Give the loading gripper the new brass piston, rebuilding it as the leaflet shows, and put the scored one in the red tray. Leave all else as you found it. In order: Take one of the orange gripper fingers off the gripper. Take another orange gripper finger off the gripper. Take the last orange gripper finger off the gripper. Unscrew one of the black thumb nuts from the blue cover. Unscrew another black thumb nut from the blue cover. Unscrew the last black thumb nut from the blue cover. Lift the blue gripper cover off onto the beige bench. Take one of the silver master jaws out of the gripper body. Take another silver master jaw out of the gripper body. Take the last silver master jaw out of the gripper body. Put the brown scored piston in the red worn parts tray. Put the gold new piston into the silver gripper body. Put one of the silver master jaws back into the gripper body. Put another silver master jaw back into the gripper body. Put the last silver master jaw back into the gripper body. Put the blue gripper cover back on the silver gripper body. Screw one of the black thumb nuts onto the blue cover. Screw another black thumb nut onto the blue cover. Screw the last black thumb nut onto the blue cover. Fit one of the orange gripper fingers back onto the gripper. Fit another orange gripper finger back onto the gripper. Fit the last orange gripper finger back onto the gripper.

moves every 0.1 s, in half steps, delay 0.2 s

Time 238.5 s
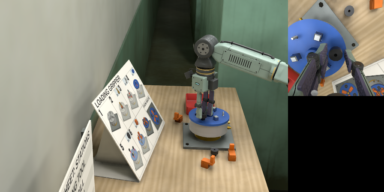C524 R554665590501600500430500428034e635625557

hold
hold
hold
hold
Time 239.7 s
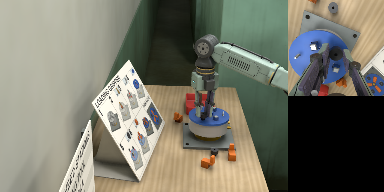C524 R554665590500600499402500481026e633630556

R497500499500614500500e500500500
R497500499500616500500e503496501
R497500499500616500500e501496502
R497500499500616500500
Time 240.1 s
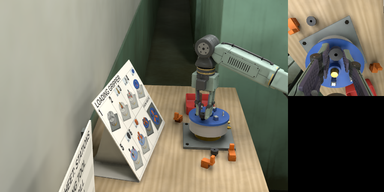C524 R554665590500600500419500559026e632632555

R497500499500618500500e500496500
R497500499500618500500e503494501
R497500499500616500500e500500500
R496500499500614500500e501496502
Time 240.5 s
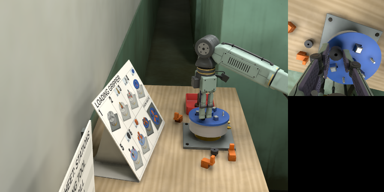C524 R554665590500600500489500599026e632632555

R496500501502616499500e500502500
R496500501502618499500e500500500
R496500501502618499500e500500500
R498500501502618499500e497506499
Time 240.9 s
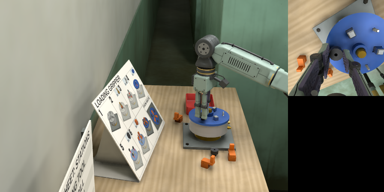C524 R554665589500600500564500576026e633632555

R498500501502616499500e500500500
R498500501502616499500e500500500
R498500501502616499500e496504501
R498500501502616499500e499496503
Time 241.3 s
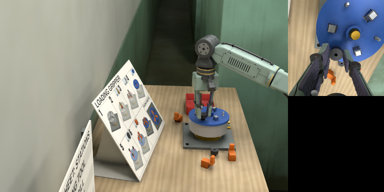C524 R554665589500600500599500514026e633632555

R498500501501616497500e496502501
R499500503500618500500e498498501
R499500503500616500500e501496502
R500500500500614500500e496502501
